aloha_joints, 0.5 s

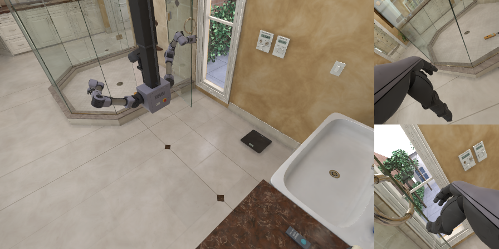R joints 123 37 97 -52 -110 33, 108 -630 1188, 71 -62 -34, -62 -77 12, 52, tips 15 14 124, 23 80 126, 5 80 125, -14 81 122, -35 81 110. L joints 9 119 128 94 -51 44, 455 408 797, 0 0 -100, -100 0 0, 96, tips 15 12 123, 26 -105 124, 5 -106 125, -16 -106 122, -40 -102 103. Torso joints 12. Base. Camera -1402 914 2004, 51 -50 -70, -70 -71 -1
[0.157, 2.075, 2.235, 1.632, -0.884, 0.771, 1.00, 0.015, 0.012, 0.123, 0.026, -0.105, 0.124, 0.005, -0.106, 0.125, -0.016, -0.106, 0.122, -0.040, -0.102, 0.103, 2.150, 0.643, 1.690, -0.909, -1.921, 0.572, 0.54, 0.015, 0.014, 0.124, 0.023, 0.080, 0.126, 0.005, 0.080, 0.125, -0.014, 0.081, 0.122, -0.035, 0.081, 0.110, 0.012, 0.000, 0.000, 0.000]

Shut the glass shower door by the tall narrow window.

[0.154, 2.083, 2.232, 1.635, -0.879, 0.769, 1.00, 0.015, 0.012, 0.123, 0.026, -0.105, 0.124, 0.005, -0.106, 0.125, -0.016, -0.106, 0.122, -0.040, -0.102, 0.103, 2.601, 0.761, 1.176, -0.410, -1.800, 0.728, 0.54, 0.015, 0.013, 0.124, 0.024, 0.080, 0.126, 0.005, 0.081, 0.125, -0.014, 0.081, 0.122, -0.035, 0.082, 0.109, 0.012, 0.000, 0.000, 0.000]
